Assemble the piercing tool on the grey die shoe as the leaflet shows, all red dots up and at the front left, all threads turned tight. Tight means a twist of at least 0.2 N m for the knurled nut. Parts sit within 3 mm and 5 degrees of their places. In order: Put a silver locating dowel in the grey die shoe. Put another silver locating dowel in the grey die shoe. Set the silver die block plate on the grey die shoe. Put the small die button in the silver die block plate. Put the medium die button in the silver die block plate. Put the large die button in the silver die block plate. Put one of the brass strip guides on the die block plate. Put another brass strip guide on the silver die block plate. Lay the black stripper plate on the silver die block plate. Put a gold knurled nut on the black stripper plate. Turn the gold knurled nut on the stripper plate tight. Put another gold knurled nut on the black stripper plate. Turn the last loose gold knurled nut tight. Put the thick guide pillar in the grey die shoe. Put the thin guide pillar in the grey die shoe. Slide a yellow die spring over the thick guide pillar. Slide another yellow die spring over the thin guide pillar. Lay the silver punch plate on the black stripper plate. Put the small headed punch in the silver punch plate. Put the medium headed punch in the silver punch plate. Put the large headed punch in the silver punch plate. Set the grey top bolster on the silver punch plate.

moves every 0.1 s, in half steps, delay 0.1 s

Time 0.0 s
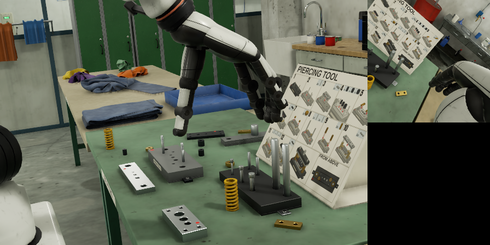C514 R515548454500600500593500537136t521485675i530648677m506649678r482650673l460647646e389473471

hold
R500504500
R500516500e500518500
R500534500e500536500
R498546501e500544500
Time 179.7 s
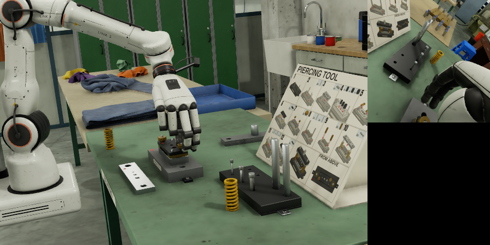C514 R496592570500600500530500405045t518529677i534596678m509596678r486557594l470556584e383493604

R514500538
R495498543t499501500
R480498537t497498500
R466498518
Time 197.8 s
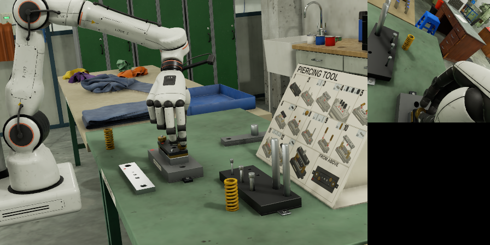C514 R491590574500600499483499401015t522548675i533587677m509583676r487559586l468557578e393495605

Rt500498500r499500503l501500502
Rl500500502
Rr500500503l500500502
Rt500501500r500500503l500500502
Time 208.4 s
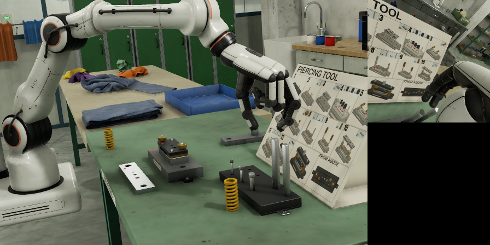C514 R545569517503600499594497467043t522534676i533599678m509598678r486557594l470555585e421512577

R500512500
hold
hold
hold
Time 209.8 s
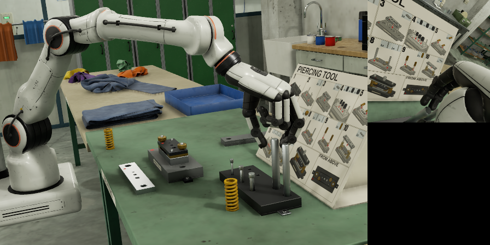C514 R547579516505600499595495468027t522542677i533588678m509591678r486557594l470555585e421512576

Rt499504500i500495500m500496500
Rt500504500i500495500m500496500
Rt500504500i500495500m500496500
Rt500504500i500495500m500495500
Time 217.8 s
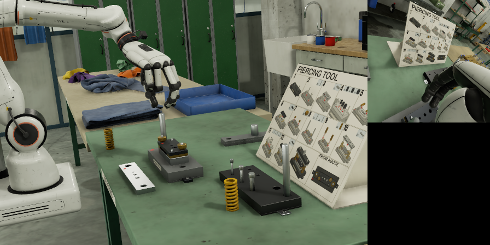C514 R480567604506600495578492438042t522535676i533598678m508598678r486557590l469556579e348497598

R562498412r500500502l501500502
R562500412r500499502l500500502
R560500413
R561500410498500497500
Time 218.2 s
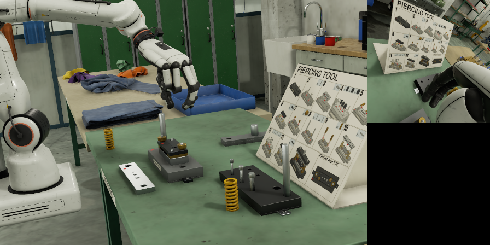C514 R494567585504600496578494438042t521535676i534598678m509598678r486558593l470555584e359494604

R561500410
R561500410
R562500412
R562498412
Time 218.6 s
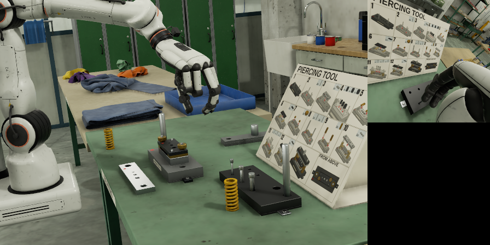C514 R507567566504600496578495438042t521535676i534598678m509598678r486557594l469555584e374493604

R561498410
R561500410
R562500412
R562500412
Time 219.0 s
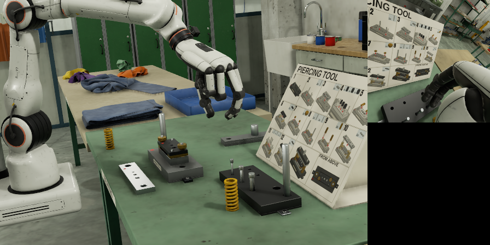C514 R521567546504600496578495438042t521535676i534598678m509598678r486557594l469555584e391495598

R562500412
R560500413501500497500
R561498410
R560500413498502497500
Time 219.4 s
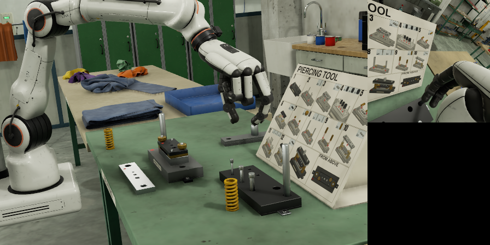C514 R535567527504600497579495438042t521535676i534598678m509598678r486557594l469555584e408502588

R559500416
R552506427
R540514441
R523522468
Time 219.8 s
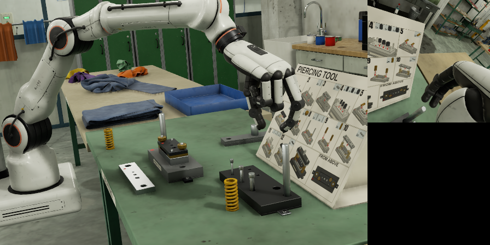C514 R547567509504600497578495438042t521535676i534598678m509598678r486557594l469555584e425515577

R507522489
R500514500
R498504501499500498500
hold
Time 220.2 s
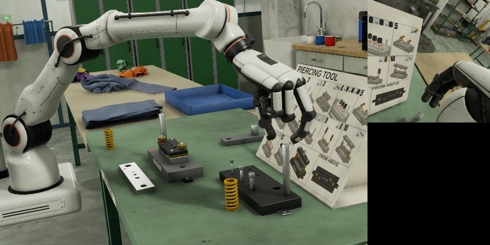C514 R550572504505600497578494438042t521535676i534598678m509598678r486557594l469555584e428519574

hold
hold
hold
R496496505
hold
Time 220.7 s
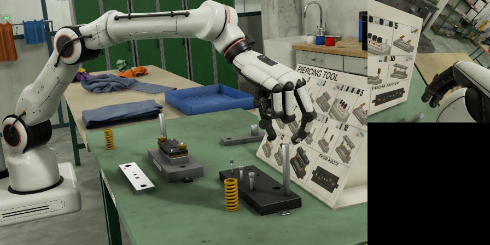C514 R551572504505600497578494438042t521535676i534598678m509598678r486557594l469555584e428519574

R495494503
hold
R497496502
hold
R498504501t500504500i500496500m500495500
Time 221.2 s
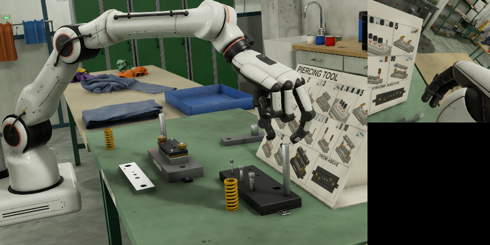C514 R550572504505600497578494438042t521535676i534598678m509598678r486557594l469555584e428518574

R498514501
R498522501t500504500i500496500m500495500
R497526499t500503500i500496500m500495500
R496526500t500503500i500496500m500495500
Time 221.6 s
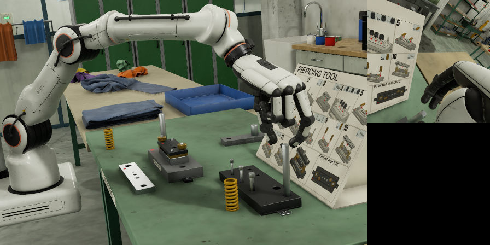C514 R550575504505600497578494438034t522538676i534594678m509593678r486557594l469555584e428518574

R497520502t500503500i500496500m500495500
R497512502t500504500i500496500m500495500
Rt500504500i500496500m500495500
Rt499504500i500496500m500495500
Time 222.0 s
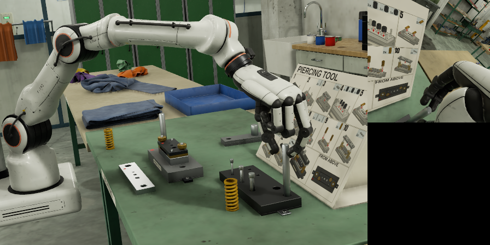C514 R550580504505600497578494438025t522542676i534589678m509587678r486557594l469555584e427518574

Rt499504500i500495500m500495500
Rt500504500i500495500m500495500
Rt500504500i500495500m500495500
Rt500504500i500495500m500495500
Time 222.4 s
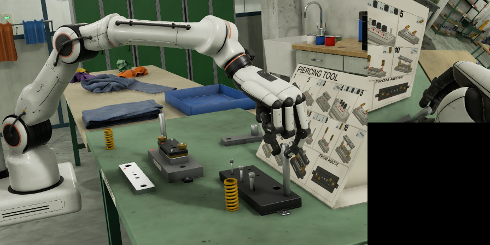C514 R550580504505600497578494438013t521547676i534583678m509581678r486557594l469555584e427518574

Rt500504500i500495500m500494500
Rt500499500i500495500m500499500
Rt500506498i499498499m499497498
Rt501515495i498495497m499494496r500500496l501501497
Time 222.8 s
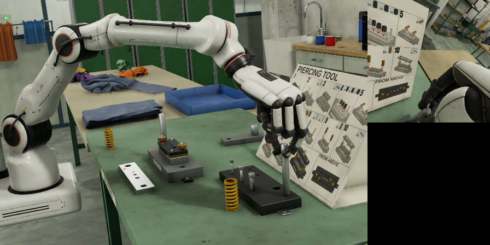C514 R550580504505600497578494438008t521549677i534578679m509576679r486557594l469555584e427518574

Rt502519494i498494497m499493496l501501496
Rt501515496r500500496l502501496
Rt501513496r500500496l501501496
Ri498492497m500495498r500500496
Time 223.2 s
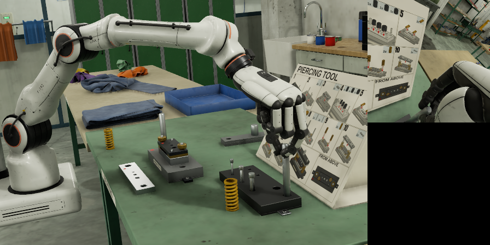C514 R550581504505600497578494438004t522552676i534580678m509575677r486557590l470556581e427518574

Rr500501496l500501497
R498494501r500501496l500501497
hold
Rr500501496l500501497
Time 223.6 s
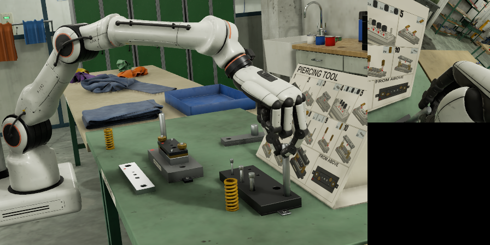C514 R550580504505600497578494438004t522552676i534580678m509575677r486558585l470557576e427518574

hold
hold
R497484502i498491497r499502498l500501498
R497472502
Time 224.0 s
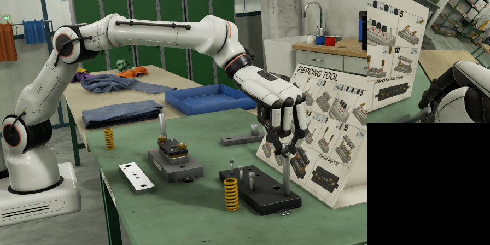C514 R550580504505600497578494438004t522552676i534580678m509575677r486559581l469558573e427518574

R497458502
R496450505t500513496r500501499
R479442519t501515495i498490496m500494497
R458440539t501517494i497489496
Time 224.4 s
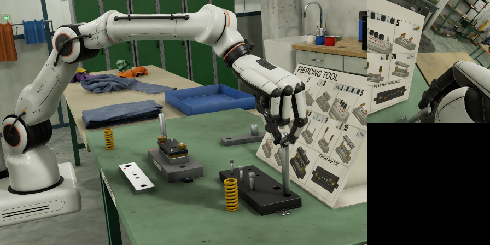C514 R550573505505600497578494438004t521552676i534579678m509575677r486561580l469559572e427518574

R439444557t501519494i497488496m499493497
R430456570m499492497
R426464575
R422468577
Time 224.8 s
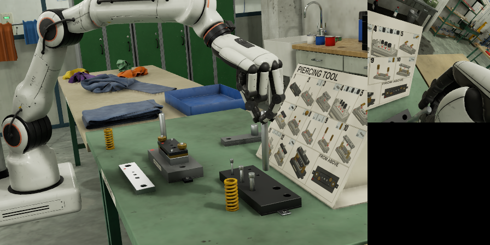C514 R539562516506600496578493438003t521553676i534579678m508575677r486561579l469559572e414505583

R421476575
R421484578
R420492580
R419502579
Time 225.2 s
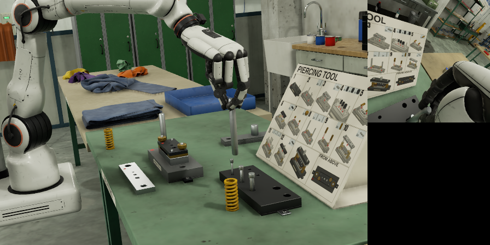C514 R522557532507600496578492438003t521552676i534579678m509574678r486561579l469559572e394496595

R422514577
R422522577
R424528576
R426530572
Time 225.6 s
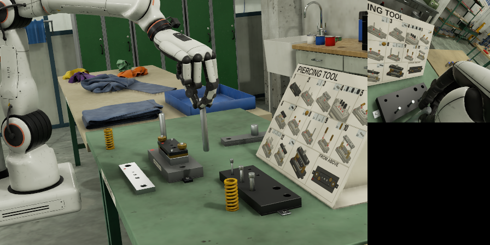C514 R505559549507600495578492438003t521552676i534579678m509574678r486561579l469559572e374493604

R438534560
R453538546
R474538527
R490530511
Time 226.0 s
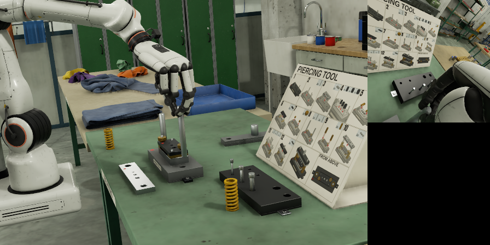C514 R492567562507600495578492438003t521552676i534579678m509574678r486561579l469559572e359494608

R498516501
hold
hold
hold
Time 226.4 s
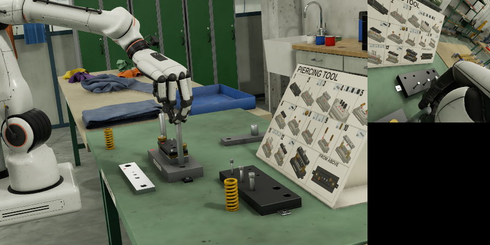C514 R490571564505600496578493438003t521552676i534579678m509574678r486561579l469559572e358494608

Ri497487495m500493496
R500498500
R502500499
R502502499
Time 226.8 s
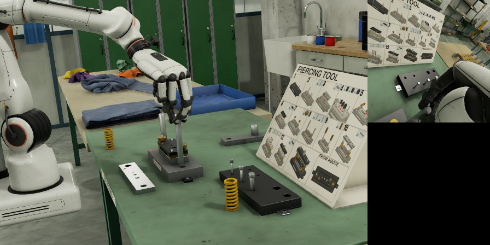C514 R490571564505600496578494438003t521552676i534579678m509574678r486561579l469559572e359494608

hold
hold
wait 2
R499502498501502497500
R497504499
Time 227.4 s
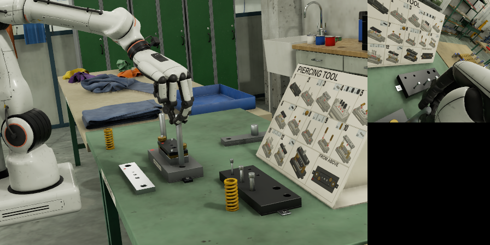C514 R491572564505600496578494438003t521552676i534579678m509574678r486561579l469559572e359494608

R497504499
R500504500
R500508500
R500510500
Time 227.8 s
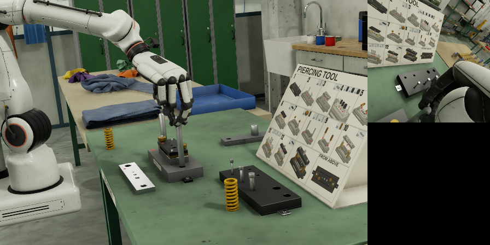C514 R491573563506600497577493437003t521552676i534579678m509574677r486561579l469559572e359494608

R500510500
R498508501
R498508501
R500510500m499494497
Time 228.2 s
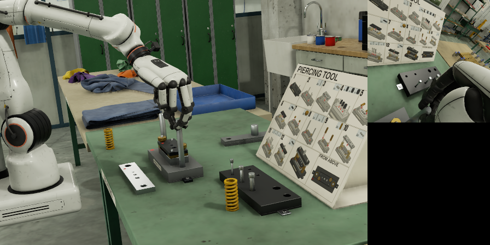C514 R491576564506600497577493437003t521552676i534579678m509574677r486561579l469559572e359494608

R500510500
R499510498502500499500
R499508498
R498508501
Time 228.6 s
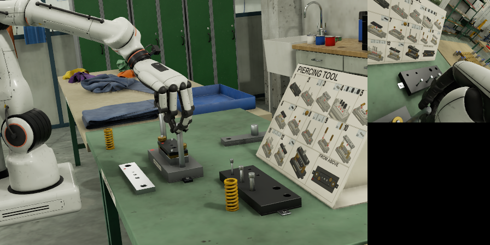C514 R491578564506600497577493437003t521553676i534579678m508574678r486561579l469559572e360494608

R498508501
R500506500
R500502500
hold
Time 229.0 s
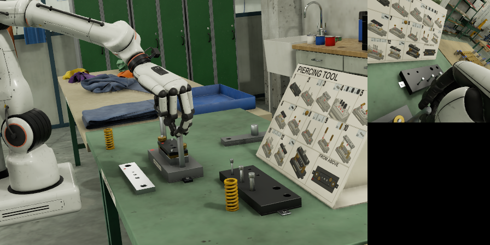C514 R491580563507600497577493437003t521553676i534579678m508574677r486561579l469559572e360494608

hold
Rt501511497i498492497m500496499
Rt500502500i500499500m500499500
R500498500t500499500i500501500m500501500
Rt500499500i500502500m500502500
R500498500t500498499i500502499m500502499
R499494498t500498500i500502500m500503500
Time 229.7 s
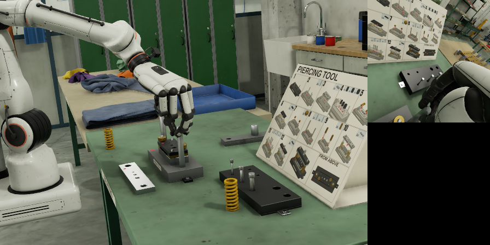C514 R491580564507600497577493437007t521551677i534581679m508576678r486561579l469559572e360494608

R499482498t500493500i500507500m500512500r500498503l501498503
R500468500t500488500i499512500m500517500r500499505l500498504
R501450497t500484500i499515499m500519500r500496507l501497508
R506440487t501483500i500516500m500517500r500498509l500499506
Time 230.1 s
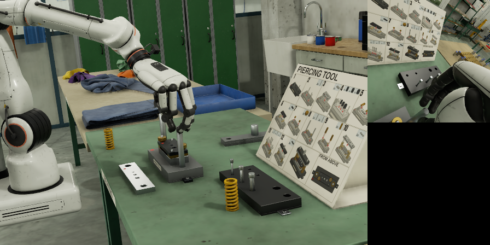C514 R491576563507600497577493437023t521544676i534588678m508587677r486559582l469558574e359494608

R522466454i500512500m500512500r500500506l501499503
R540502423499500503500r500501505l501500502
R547526407r500500503l501500502
R546528405l500500502
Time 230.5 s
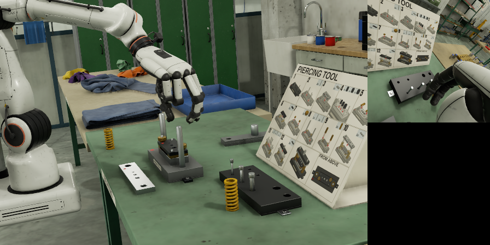C514 R495569554506600497578494437056t522527676i533605678m509605677r486558591l469556580e366493607

R544528406500500500500r500499502l500500503
R544528406498500501500
R544528406
R544528409497500499500
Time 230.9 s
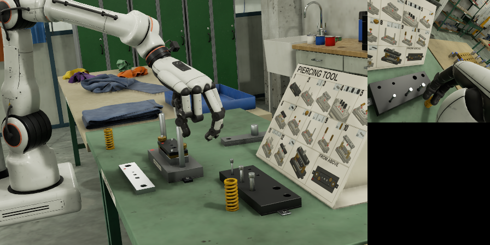C514 R505576533503600499578497438058t522526676i533606678m509605677r486557594l469556584e384494599

R542530407
R542530410
R536530423
R528532441497500499500
